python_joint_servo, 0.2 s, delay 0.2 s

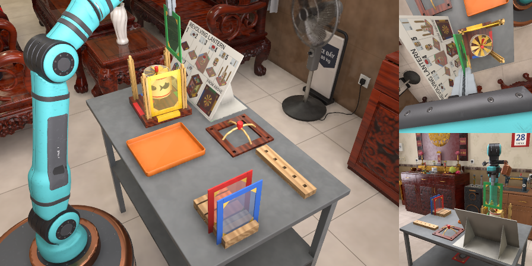R joints -2 11 61 0 107 -66, 733 24 415, 0 0 -100, -93 38 0, 2. Base. Camera -209 -936 918, 58 51 -63, 65 -76 -1
arm.servo_j([-0.035, 0.195, 1.070, 0.002, 1.874, -1.149])
arm.gripper.move(0.002)
base.move(0.000, 0.000, 0.000)

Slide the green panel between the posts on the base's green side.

arm.servo_j([-0.035, 0.186, 1.104, 0.002, 1.849, -1.149])
arm.gripper.move(0.000)
